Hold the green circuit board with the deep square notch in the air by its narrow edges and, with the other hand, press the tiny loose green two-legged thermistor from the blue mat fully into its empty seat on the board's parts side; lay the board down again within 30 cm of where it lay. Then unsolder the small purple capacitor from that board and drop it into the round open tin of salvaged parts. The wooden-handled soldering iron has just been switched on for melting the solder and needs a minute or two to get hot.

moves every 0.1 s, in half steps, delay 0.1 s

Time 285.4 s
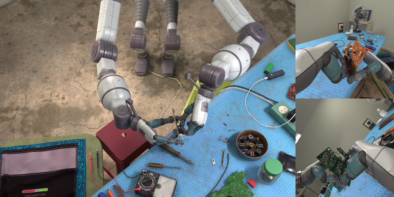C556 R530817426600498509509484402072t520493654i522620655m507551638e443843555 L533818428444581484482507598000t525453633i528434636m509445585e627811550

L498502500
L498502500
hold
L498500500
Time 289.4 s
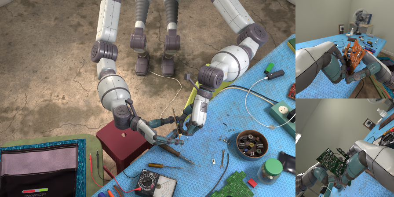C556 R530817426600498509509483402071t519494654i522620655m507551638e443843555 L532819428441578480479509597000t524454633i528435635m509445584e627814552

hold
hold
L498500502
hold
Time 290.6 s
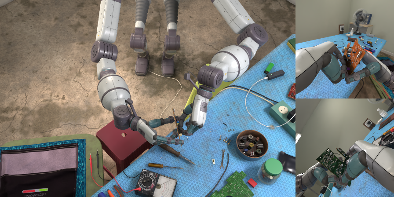C556 R530817427600498509509484402071t519494654i522620655m507551638e443843555 L532819428441578480479509597000t524454633i528435636m509445583e627814552

L498500498
L500500498
hold
hold
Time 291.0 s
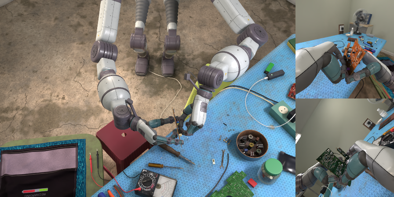C556 R530817426600498509509484402071t519494654i522620655m507551638e443843555 L532819428441578480480509597000t524454633i528435635m509445583e627814552

hold
hold
hold
hold
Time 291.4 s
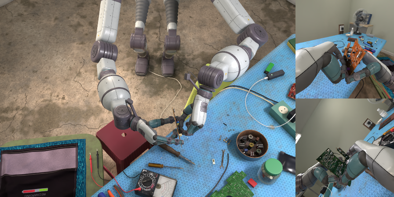C556 R530817426600498509509484402071t519494654i522620655m507551638e443843555 L532819428441578480479509597000t524454633i528435635m509445583e627814552

L500500500
L502500500
hold
Lt501498500
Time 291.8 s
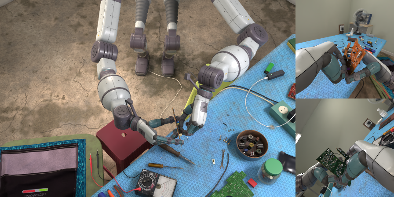C556 R530817427600498509509484402071t519494654i522620655m507551638e443843555 L532819428441578480480509597000t524454633i528435635m509445583e627814552

Lm500500501
hold
Lm500500502
hold
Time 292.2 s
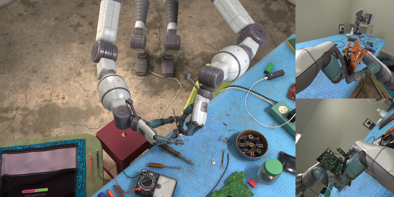C556 R530817426600498509509484402071t519494654i522620655m507551638e443843555 L532819428441578480479509597000t524454633i528435636m509445584e627814552

hold
hold
hold
hold
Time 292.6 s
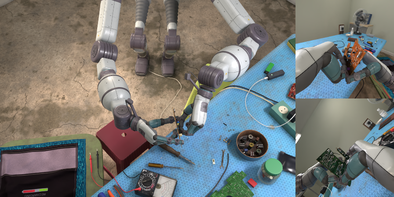C556 R530817426600498509509484402071t519494654i522620655m507551638e443843555 L532819428441578480479509597000t524454633i528435636m509445585e627814552

hold
hold
hold
hold
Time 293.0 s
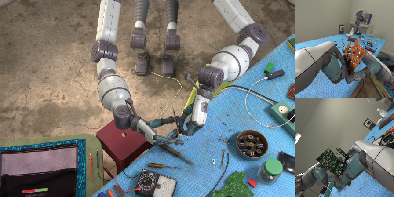C556 R530817426600498509509484402071t519494654i522620655m507551638e443843555 L532819428441578480479509597000t524454633i528435636m509445585e627814552

hold
L498500500
hold
L496500499
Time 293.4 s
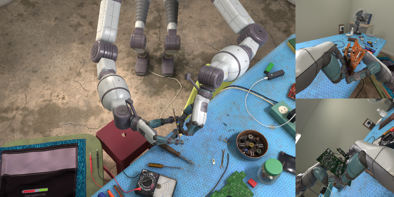C556 R530817426600498509509484402071t519494654i522620655m507551638e443843555 L532819428441578480479509597000t524454633i528435636m509445585e627814552

L496500499
L496500499
hold
hold
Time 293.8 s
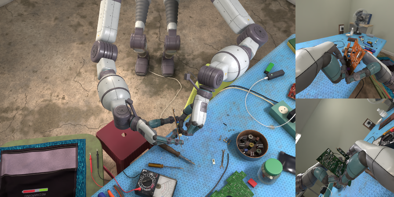C556 R530817426600498509509484402071t519494654i522620655m507551638e443843555 L532819428441578480479509597000t524454633i528435636m509445585e627814552

hold
Lt501497499
Lm500500499
hold
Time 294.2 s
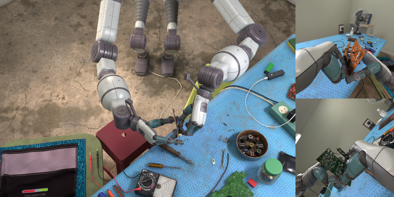C556 R530817426600498509509484402071t519494654i522620655m507551638e443843555 L532819428441578480479509597000t524454633i528435636m509445585e627814552

Lm500500498
hold
hold
Lt500499500i500501500m500500501
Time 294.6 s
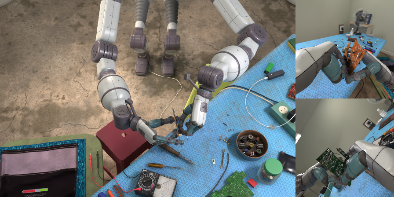C556 R530817426600498509509484402071t519494654i522620655m507551638e443843555 L532819428441578480479509597000t524454633i528435636m509445583e627814552

L500500502t500501500i500499500
hold
Lt500502500i500499500
Li500498500
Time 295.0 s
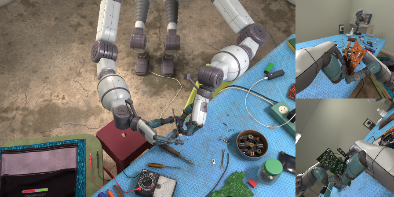C556 R530817427600498509509484402071t519494654i522620655m507551638e443843555 L532819428441578480479509597000t524454633i528434636m509445584e627814552

Lt500505500i499496500
L498500500t501509501i499490500m500500502
Lt501509501i499489499m500500503
Lt500509501i499495500
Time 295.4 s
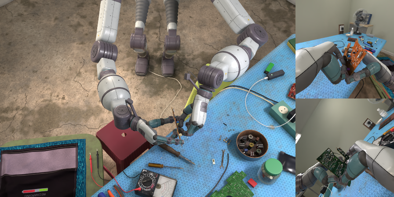C556 R530817427600498509509484402072t519493654i522619655m507551638e443843555 L532819428441578480479509597001t524458633i527427635m509445585e627814552

Lm500500506
Lt500507501
L500500502i500501500m500500503
Lt501506502m500500502
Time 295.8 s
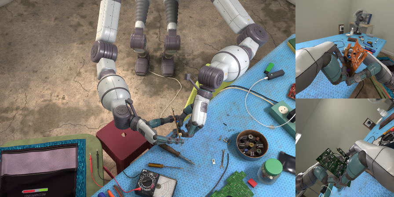C556 R530817427600498510509484402072t519491653i522617656m507551638e443843555 L532819428441578480480509597006t524461632i526424636m509445591e627814552

L501500504
L503500505
L506500503
L508500501
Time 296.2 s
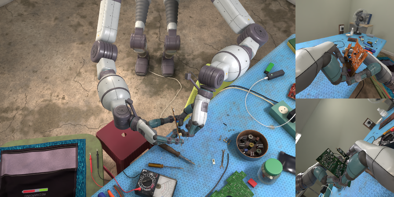C556 R530817427600498510509484402072t519492653i522617656m507551638e443843555 L533818428441578480480509597008t524463633i526425635m509446593e628814552

L510500502t500502501
L516498503
L520496504502498500500t500498500
L522496504507492505500t500495499
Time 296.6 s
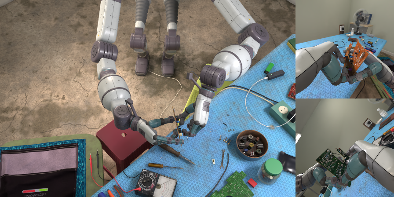C556 R530817427600498509509484402072t519492653i522617656m507551638e443843555 L535818429441578480479509597010t524465634i526425635m509446593e629814553

L518498503512486510500t500494499e508494503
L512498502518480515500
L508498501519478518500t500497500
L504500503521476520500
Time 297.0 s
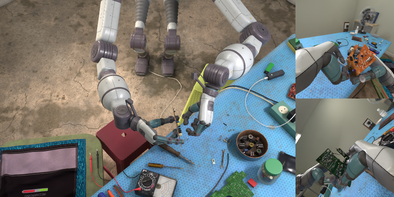C556 R530817427600498509509484402072t519492653i522617656m507551638e443843555 L538817429436575481468497595004t525460633i526425635m509446593e630814553

L504500501521476520500
L504500503521476518500
L506500503521478518500
L506498503521478518500
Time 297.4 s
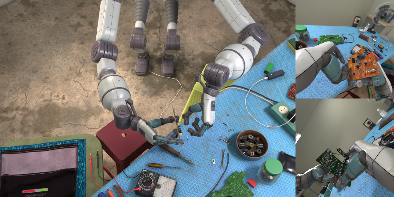C556 R530817426600498509509484402072t519492653i522617656m507551638e443843555 L539817430429568481454477586003t525459633i526425635m509446593e628815553

L504500503521476518500
L502500502521476518500e493496495
L504500503521478518500
L506498503521478518500
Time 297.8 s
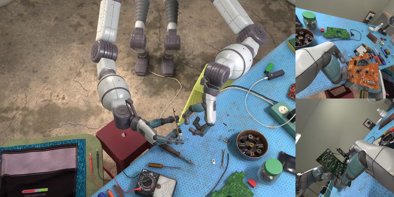C556 R530817426600498509509484402072t519492653i522617656m507551638e443843555 L540817430423560478446457572003t525459633i526425635m509446593e626815552

L505500505521476518500
L504500503521476518500
L504500503521478518500
L503500505521478518500
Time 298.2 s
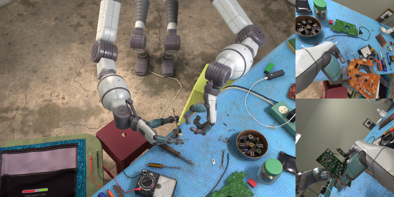C556 R530817426600498509509484402072t519492653i522617656m507551638e443843555 L541816431419553473442439554003t525459633i526425635m509446593e624816551

L503500505521476518500
L504500503521476518500
L502502502519480518500
L502500502512488510500
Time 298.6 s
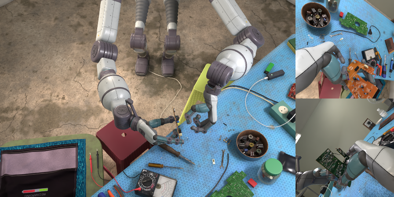C556 R530817427600498509509484402072t519492653i522617656m507551638e443843555 L541816431417545467445422531003t525459633i526425635m509446593e622817550

hold
L500498500500500500500
hold
hold
